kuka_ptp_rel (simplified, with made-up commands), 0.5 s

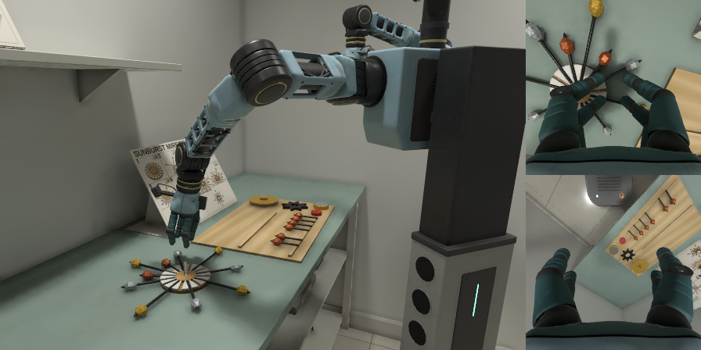R joints 113 10 -76 99 116 -103 5, 322 39 443, 0 0 -100, 0 100 0, 112, tips 19 -66 131, 19 66 131, -19 66 131, -19 -66 131. L joints 78 120 -117 105 -102 44 -37, 205 606 78, 12 13 -98, 89 -46 4, 22, tips 19 20 131, 19 -19 131, -19 -19 131, -19 19 131. Torso joints 765. Base. Camera -693 732 464, 91 -35 -24, -36 -93 1

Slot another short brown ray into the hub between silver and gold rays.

R: PTP_REL {A1 1.05, A2 0.13, A3 -0.84, A4 -0.18, A5 0.83, A6 0.68, A7 -0.43}
L: PTP_REL {A1 0.96, A2 -7.93, A3 -2.31, A4 17.31, A5 -12.19, A6 3.56, A7 21.43}
L: GRIP(24.1)
SET_torso({t1 -1.0})
